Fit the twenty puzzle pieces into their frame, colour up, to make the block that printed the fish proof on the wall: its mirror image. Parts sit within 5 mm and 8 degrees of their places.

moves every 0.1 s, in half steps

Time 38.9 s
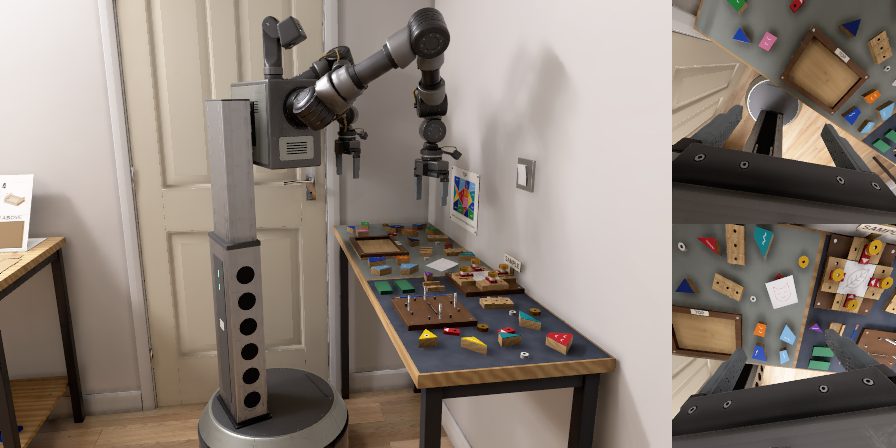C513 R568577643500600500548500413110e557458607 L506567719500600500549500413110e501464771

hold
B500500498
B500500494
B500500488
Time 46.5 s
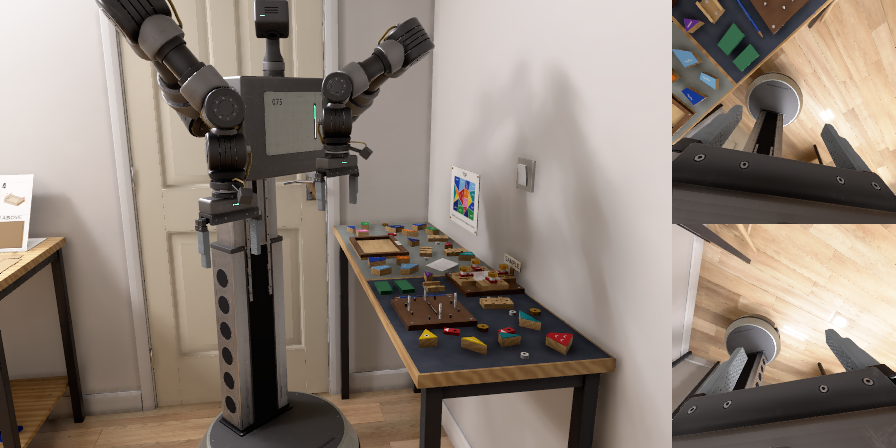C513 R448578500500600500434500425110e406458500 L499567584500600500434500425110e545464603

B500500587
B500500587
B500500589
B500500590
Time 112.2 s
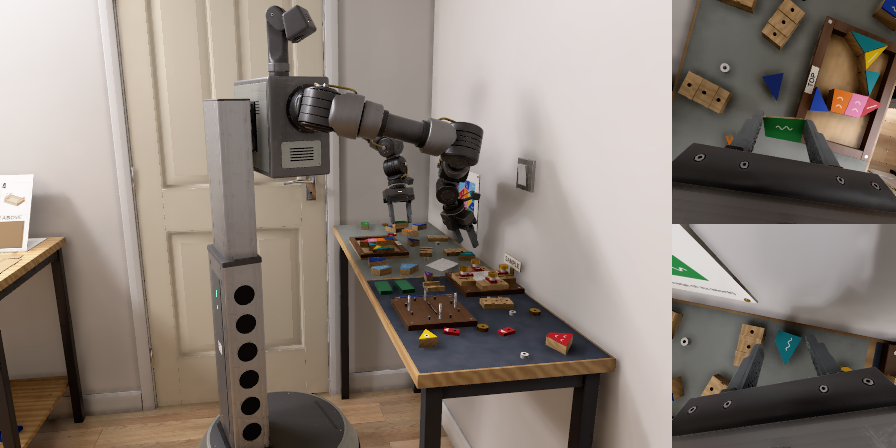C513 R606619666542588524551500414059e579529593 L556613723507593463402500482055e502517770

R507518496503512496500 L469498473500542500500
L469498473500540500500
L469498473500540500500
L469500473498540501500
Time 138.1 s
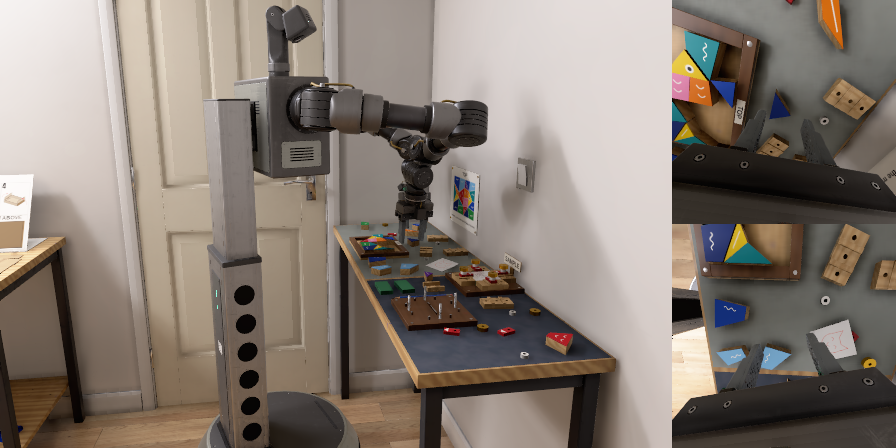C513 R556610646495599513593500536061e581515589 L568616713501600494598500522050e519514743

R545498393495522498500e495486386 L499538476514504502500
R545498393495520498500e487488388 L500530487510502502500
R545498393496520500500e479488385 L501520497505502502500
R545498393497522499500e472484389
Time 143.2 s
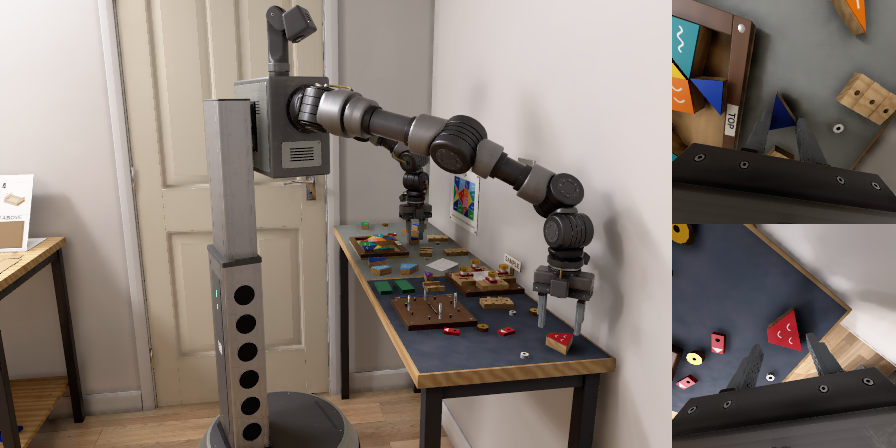C513 R615621507500600499582500443061e563524537 L568625710501600500598499520035e521521733

L491468500501480502500
L487474500501470502500
L480474501500462500500
L476476501500460500500
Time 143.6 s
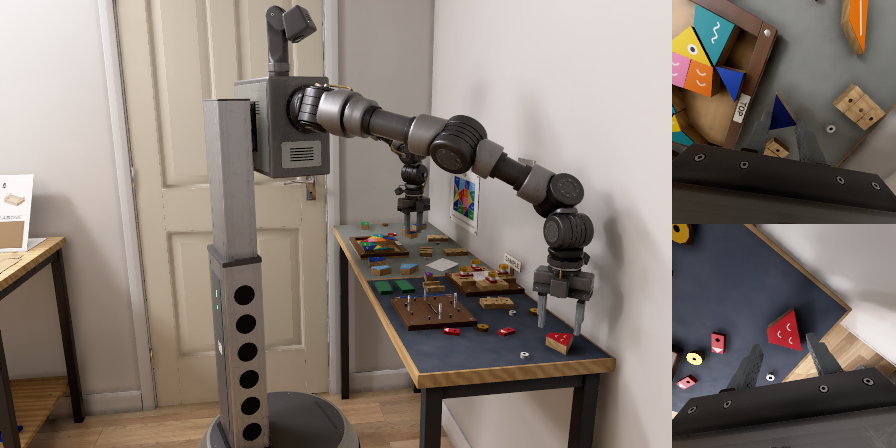C513 R615621507500600499582500443061e563524537 L565619710500600500592500538035e520517737

L471480501500460500500
L471484501500460500500
L470488502500460500500
L469490500498460501500
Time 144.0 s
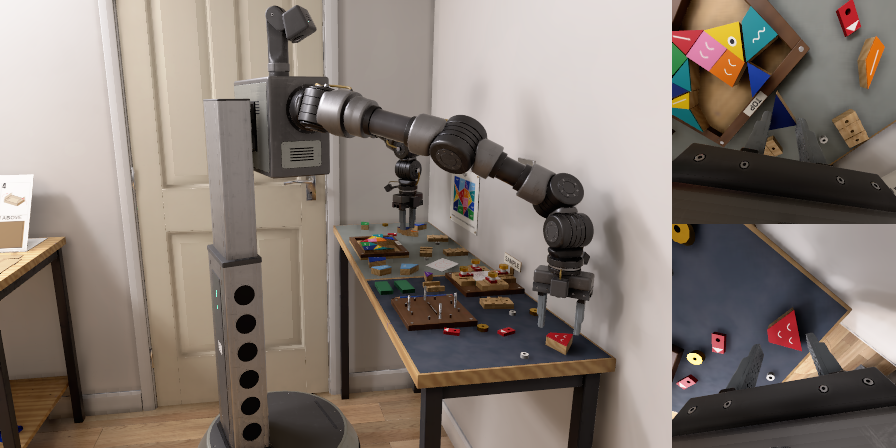C513 R615621507500600499582500443061e563524537 L560615711501600501578499563035e518516744

L466492499498460501500
L467494501500460500500
L466496499500460500500
L467496501500460500500
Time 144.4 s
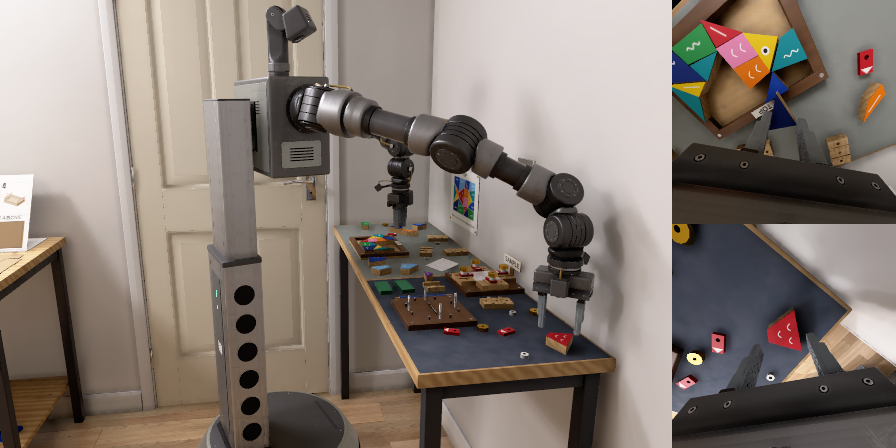C513 R615621507500600499582500443061e563524537 L553614711501600500557500582035e515518750

L466496499500460500500
L467498501500458500500
L466500499500460500500
L465500502500460500500e492498515
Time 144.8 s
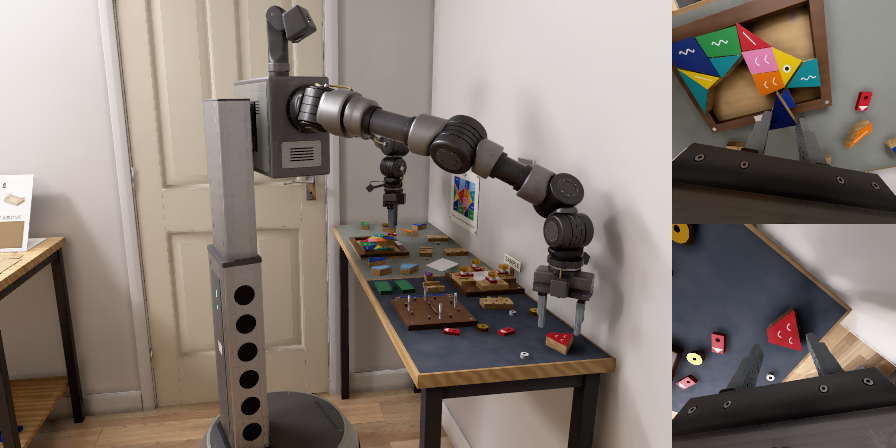C513 R615621507500600499582500443061e563524537 L546613711501600500531500595035e512520754

L467498501500460500500e494486514
L467498501498460501500e492492515
L464500500498460501500e490500516
L466502499500460500500e494500510
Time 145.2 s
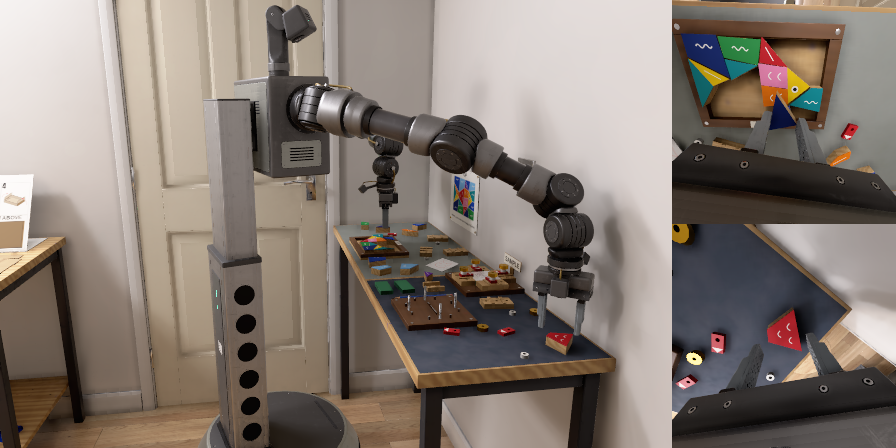C513 R615621507500600499582500443061e563524537 L539613710500600500503500600035e511519757

L467500501500460500500e498490505
L467500501500458500500e495492509
L465500502500460500500
L465500502500460500500
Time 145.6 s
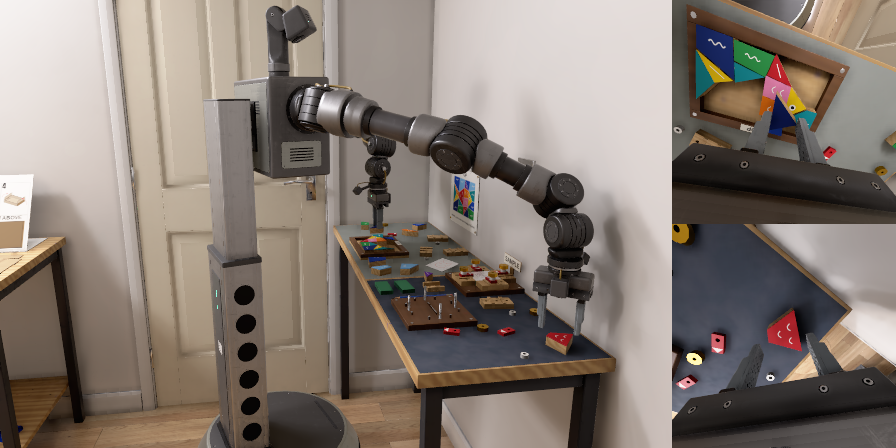C513 R615621507500600499582500443061e563524537 L532613711501600500474500597035e509518760

L467502501498460501500
L466502499498458501500e496492506
L466504499500460500500e500484504
L468504498500460500500
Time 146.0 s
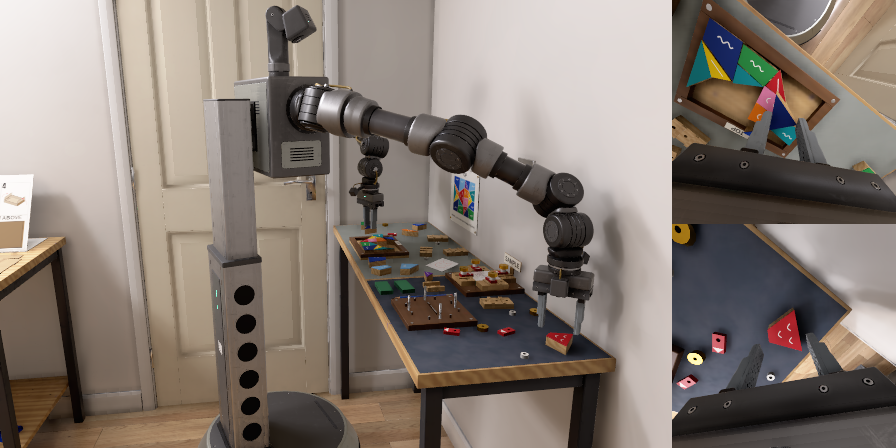C513 R615621507500600499582500443061e563524537 L526614711501600500448500585035e508517762

L469506500501460502500
L470508502501462502500
L474510502500466500500
L480512501500472500500
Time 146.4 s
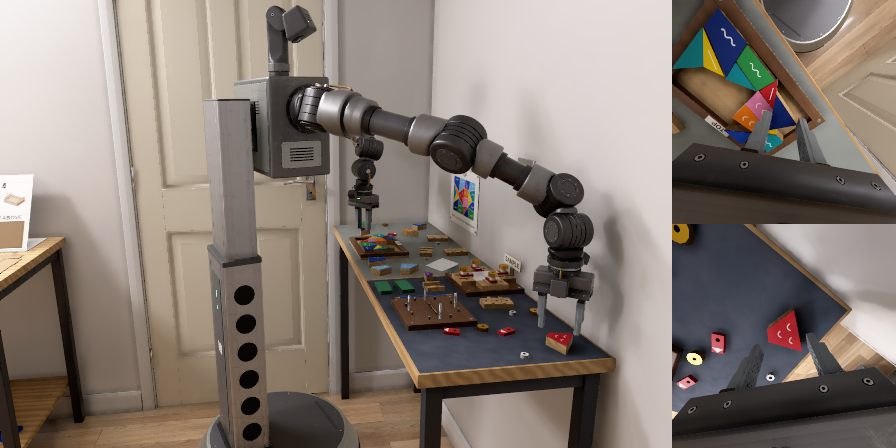C513 R615621507500600499582500443061e563524537 L520615711500600500427500568035e507520763

L487510500500480500500
L494508501500486500500
hold
L500502500
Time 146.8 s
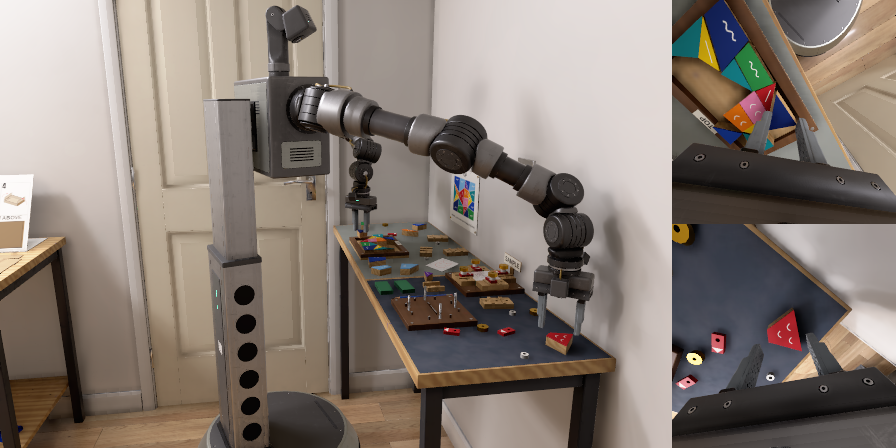C513 R615621507500600499582500443061e563524537 L518617711500600500420500560035e506522764

hold
hold
L499502498
R500500500 L501508497
R500508500503502501500 L501516497500502500500
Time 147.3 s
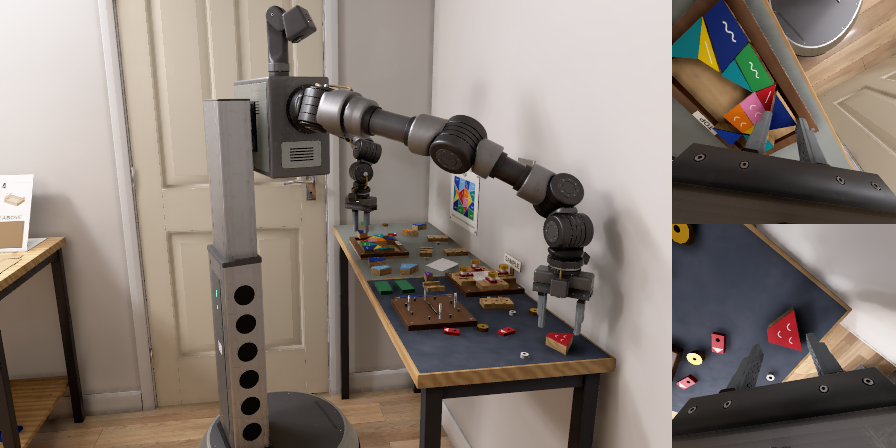C513 R615621507500600499582500443061e563524537 L518618710500600500420500560035e506523763

R498516501 L500522500
R498520501 L498524501
R500520500 L500522500
R497518499 L499516494
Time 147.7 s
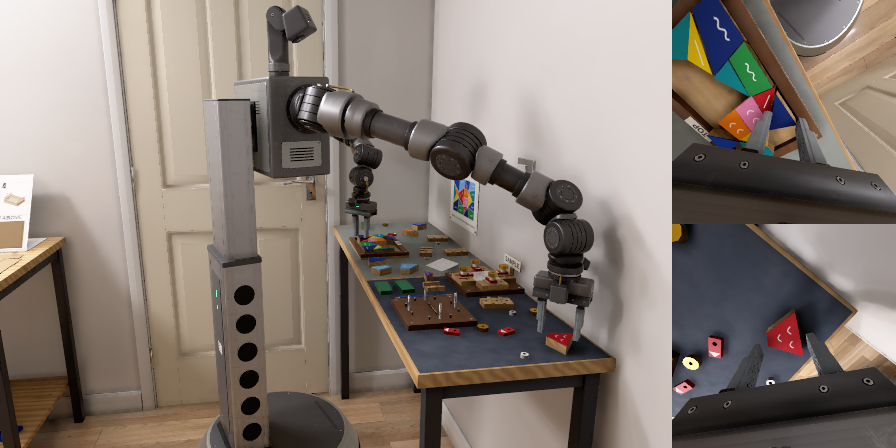C513 R615625507500600500582501443061e564529539 L518622710500600500421500561035e505526763

R500512500 L499510489499500498500
R500508500 L497504490
L497502495
hold
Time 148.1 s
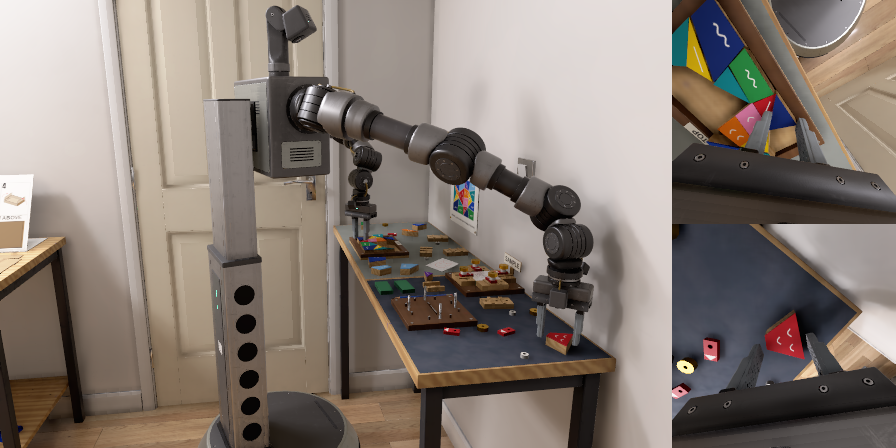C513 R615627507500600500582501443061e564531540 L518624708501600500421500561035e506528762

hold
R500500500500500500480 L500500500500500500514
R500500500
hold
hold
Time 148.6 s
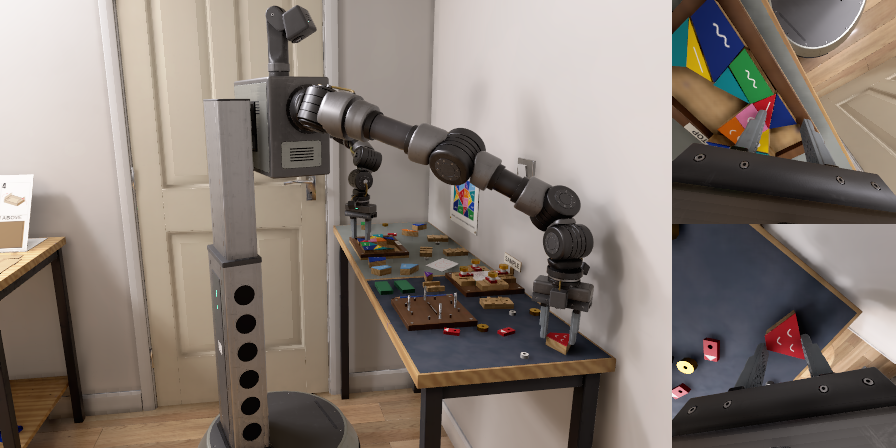C513 R615627507500600500582501443046e564531541 L518624708501600500421500561049e506528762

hold
hold
R498490501 L500494500500496500500
R499472503 L501482502500492500500
R494454514500494500500 L505470506498486501503
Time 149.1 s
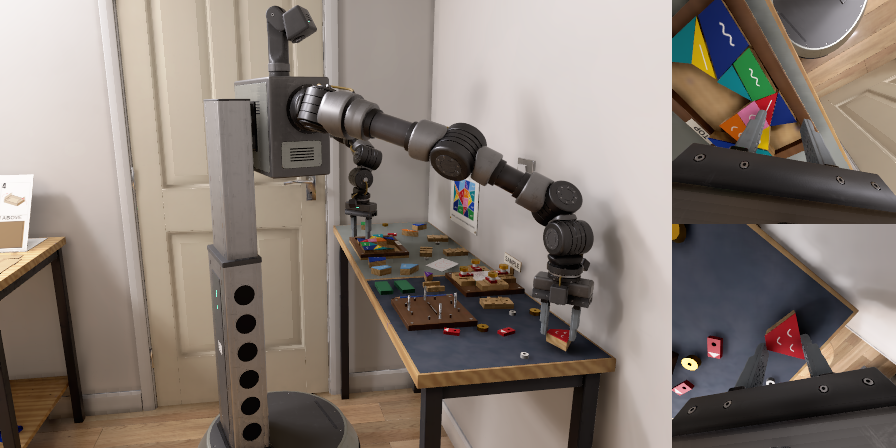C513 R615624507500600500582500443046e564528539 L518622709500600500418500558049e506527762

R485442537500482500500 L512466516498478501500
R472438561500470500500 L522468527496468502500
R463444583500464500500 L532470533496462502500
R459458598500464500500 L537476540496460502500
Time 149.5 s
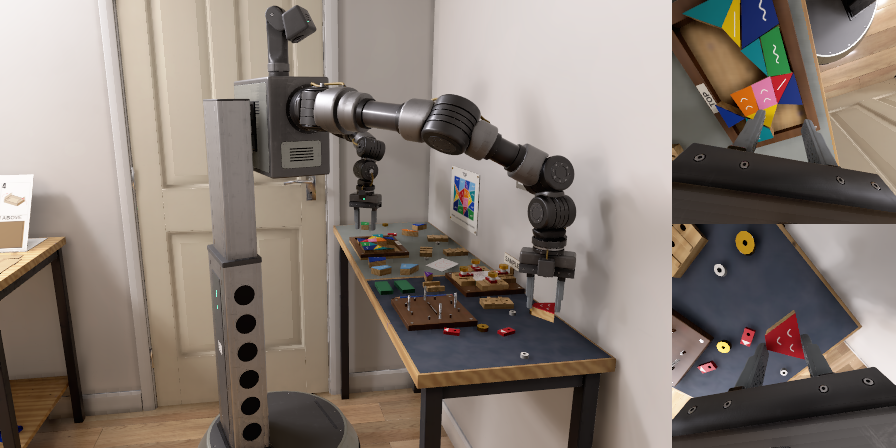C513 R609612520500600500592499461046e557513526 L523615714500600498408500538052e504522766

R458468605501462502500e472466469 L541482542496460502500
R456476606501462502500e487474482 L542488544496460502500
R455482607501462502500 L544490543496460500500
R455488607501462502500 L544492543496460500500
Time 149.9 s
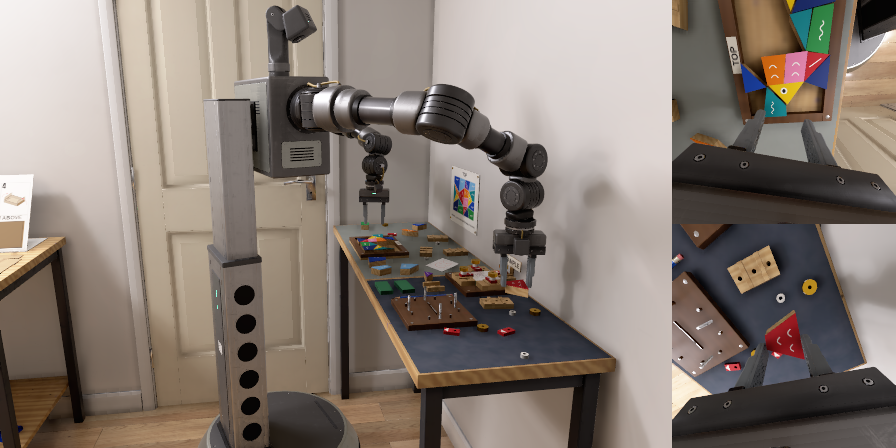C513 R600608542500600499599500486046e552507521 L532613723500600495401500510052e500520771

R455490607503462501500 L541492542496460500500e487490515
R455492607503462501500 L543494541496460500500
R456492606501464502500 L544496543497462499500
R455494607501464502500 L544498543497460499500
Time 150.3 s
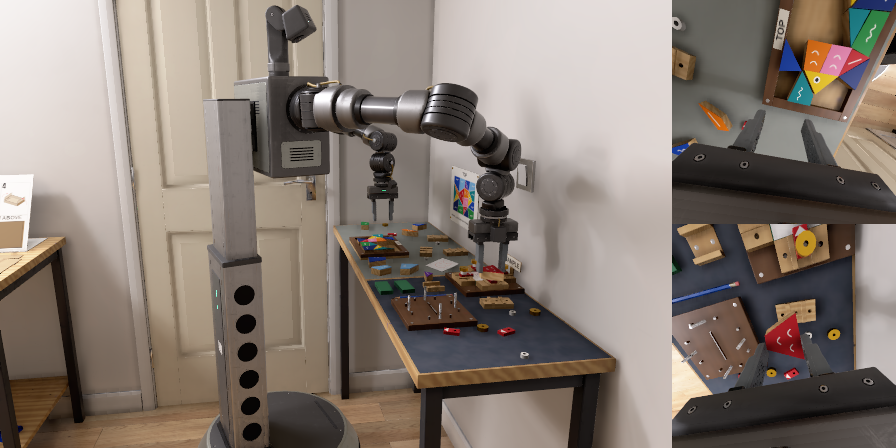C513 R592606563500600500599500513046e555507523 L541611731501600492402500483052e498518773

R456496609500462500500 L542498544497460499500
R456498606500462500500e543496550 L542498544496460497500
R455498607501462502500e549494563 L542498544496460497500
R456498604501464502500 L542500544496460497500
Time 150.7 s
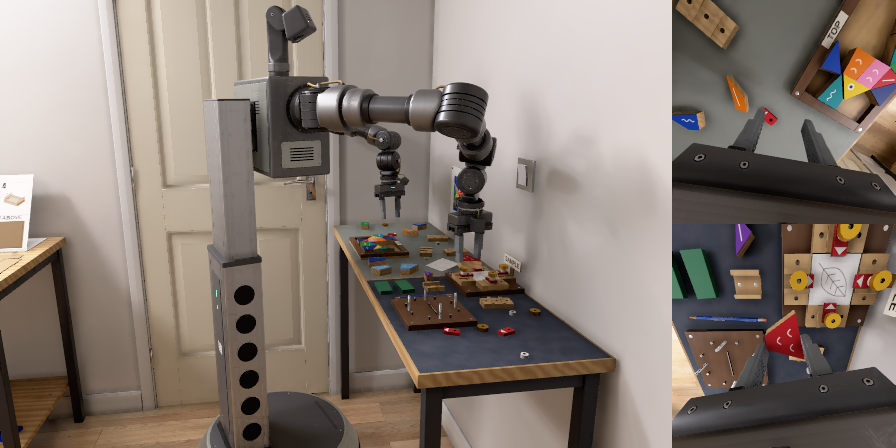C513 R583605585500600500592500538046e564506534 L549611740505599490411500455052e497519774

R455498607500462500500 L544500543496460497500
R456500606500462500500 L544502543496460497500
R456500606500464500500 L541502542496460497500
R455500607501464502500e544500603 L544502543498460496500
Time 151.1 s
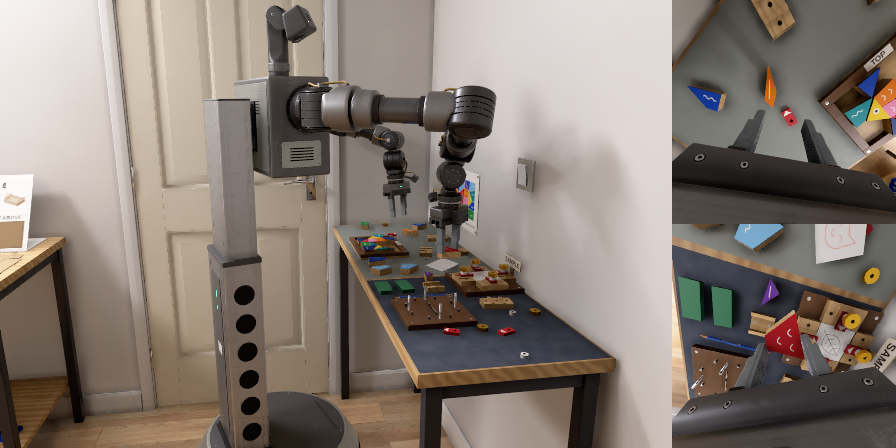C513 R574605607500600500579500561046e574507551 L558612749509599489427500432052e498521773

R456498606501464502500 L543502541498462496500
R456498606502462499500 L543504541498462496500
R456500604502462499500 L542504544498460496500
R456500606500462500500 L542508544498460496500
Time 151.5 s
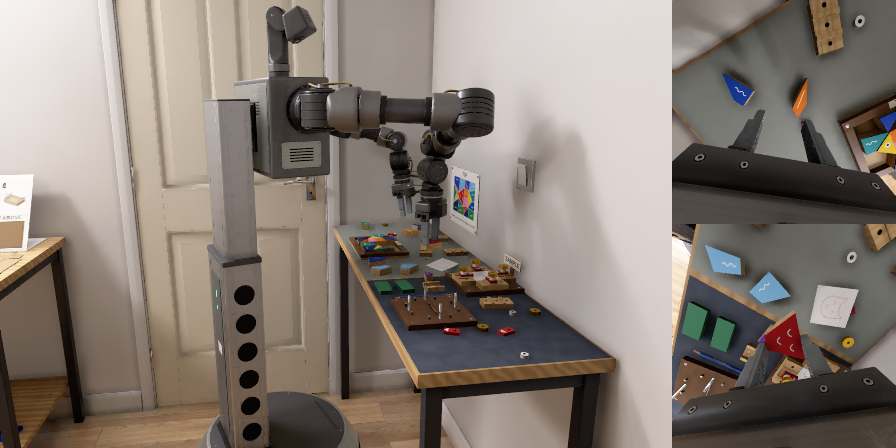C513 R565605628500600500560500580046e580508574 L567612758514599491449500414052e500523770

R456500604500462500500e509504623 L541510542498460496500
R455502607500464500500e502498626 L540514540500460496500
R455502607502464499500 L542516540500460496500
R456504606500462500500 L537522535500462496500
